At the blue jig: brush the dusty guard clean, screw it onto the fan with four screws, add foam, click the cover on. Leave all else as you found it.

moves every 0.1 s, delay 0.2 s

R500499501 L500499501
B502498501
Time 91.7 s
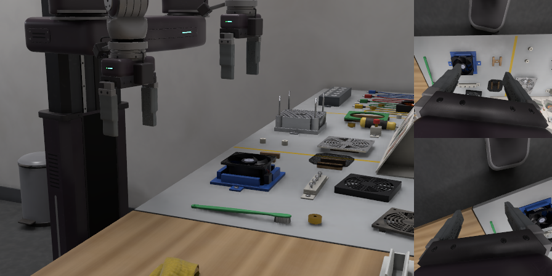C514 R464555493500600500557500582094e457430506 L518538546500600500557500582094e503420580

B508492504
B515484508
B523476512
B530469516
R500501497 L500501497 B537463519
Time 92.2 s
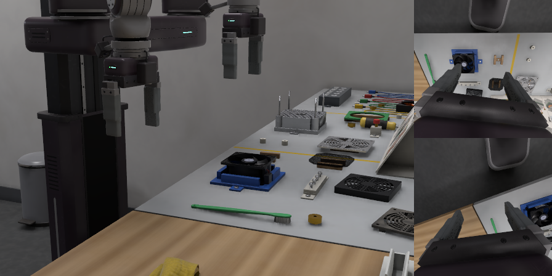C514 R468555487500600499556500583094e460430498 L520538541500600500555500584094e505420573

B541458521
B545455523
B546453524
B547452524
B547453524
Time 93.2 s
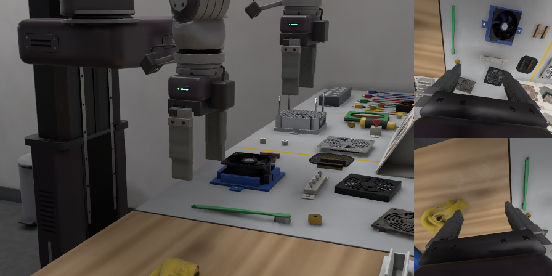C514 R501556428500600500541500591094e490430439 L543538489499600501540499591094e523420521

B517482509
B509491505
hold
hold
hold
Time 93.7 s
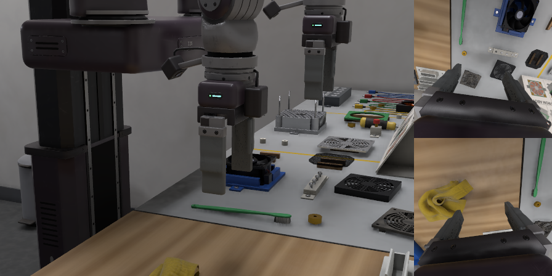C514 R507556418500600500539500592094e497430430 L548538481500600501538499593094e527420512

hold
hold
hold
hold
hold
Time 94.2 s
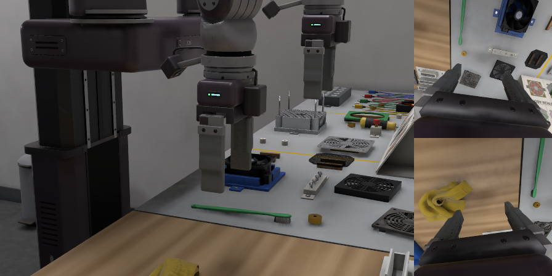C514 R507556419500600500539500592094e497430429 L548538482500600501538500593094e527421512

hold
hold
R521503509500503500460 L517511495500503500460
R541506518500505500460 L535523490500507500460
R551507522500506500460 L544529488500508500460
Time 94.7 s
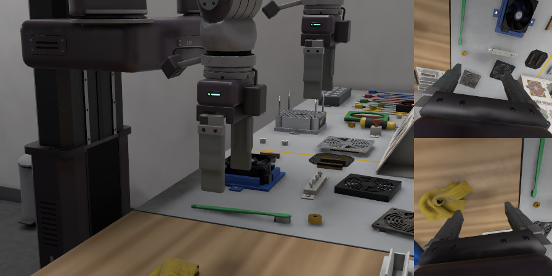C514 R510556420500600500540500591076e499431431 L550540481500600501539500592085e529422511

R552507522500506500460 L544528488499508499460
R551506522500506500464 L542527488499508499460
R549506523500506499500 L541527488499509499484
R549506523500506499500 L541527487499508499500
R551507522501506499500 L541528487499508499500
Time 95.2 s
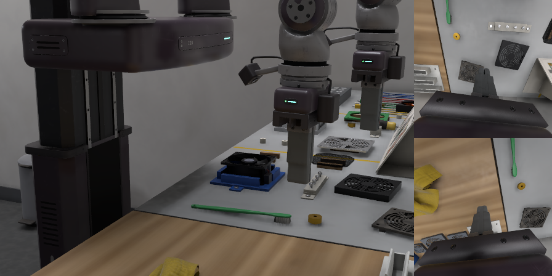C514 R537560431499600499550501586000e516437442 L573555474499600501553500585000e545441504

R552507522501506499500 L536530488499506498500
R550508521500506499500 L530531490499504498500
R544514515500505499500 L524531491
R537522508500504499500 L518530493
R529529501 L510519496
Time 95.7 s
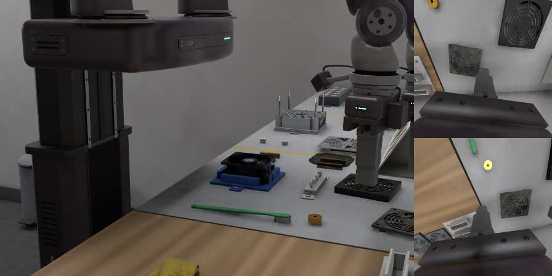C514 R563565441499600499559501581000e528448450 L591572468499600500561500579000e555463501

R522531495
R511520495 L500499499
R503506498
hold
R499499501
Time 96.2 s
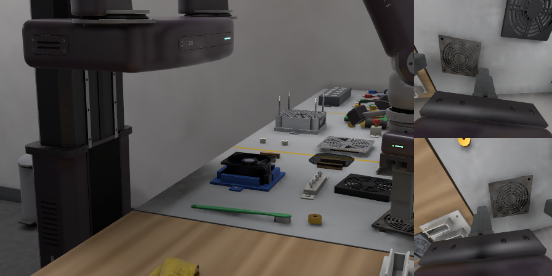C514 R573577440499600500561501579000e534462450 L594577467500600500561500579000e556469500

hold
hold
hold
hold
hold
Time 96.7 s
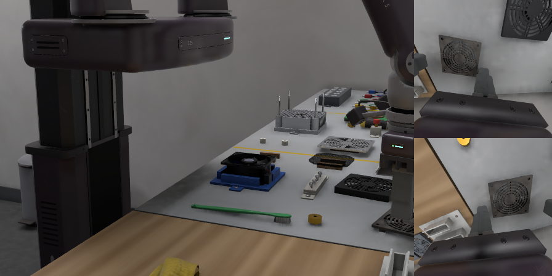C514 R573577440500600500561500580000e534462450 L594577467500600500561500579000e556469500

hold
R499498501
L499498501
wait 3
R500511504 L497509503
R500522508 L495518505
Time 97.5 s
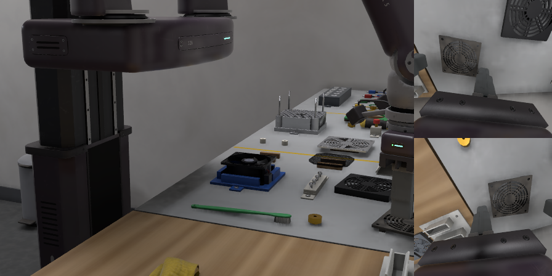C514 R573577441500600500561500580000e534462450 L594577467500600500561500579000e556469500

R500522507 L495521505
R501516503 L497518503500499500500
R500508501 L497515502
L497510500500500500500
R500499503 L497505498
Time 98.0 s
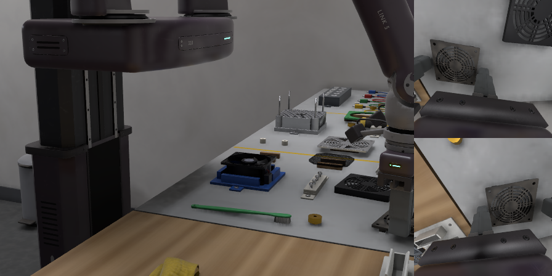C514 R574586443500600500561501580000e536471451 L592586469500600500560500580000e556476500

R502499504 L496501497
R503499505 L496500497
R502499504 L497499497
R502499504
R502496504501499499500 L496496497
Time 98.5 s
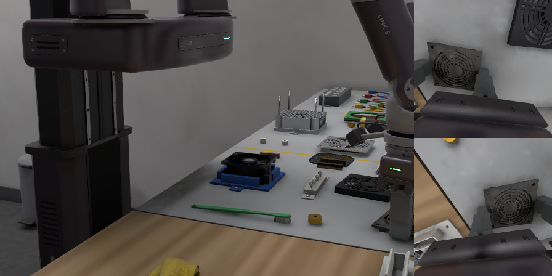C514 R574586444500600499561501579000e536471452 L591588468500600500560500580000e556478499

R500482504 L495482498
R499466505 L493466498
R498458505 L492458499
R498457506 L491457500
R498457507 L492458501
